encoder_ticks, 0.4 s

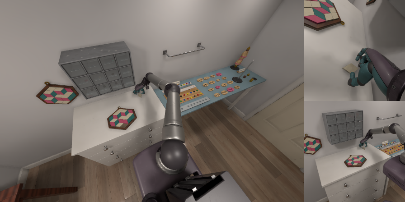R joints 31 88 54 38 -20 62 -85, 718 -59 20, 0 0 -100, 34 94 0, 28, tips 16 17 107, 17 76 108, 6 43 74, -10 40 66, -21 39 59. Torso joints 767. Base. Camera 13 121 797, 57 -26 -78, -42 -91 0
2396,3047,2663,2481,1824,2752,1082,28,16,17,107,17,76,108,6,43,74,-10,40,66,-21,39,59,767,0,0,2048

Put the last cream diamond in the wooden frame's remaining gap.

2416,3047,2652,2523,1826,2689,1119,24,16,20,106,17,73,107,6,43,74,-10,40,66,-21,39,59,767,0,0,2048
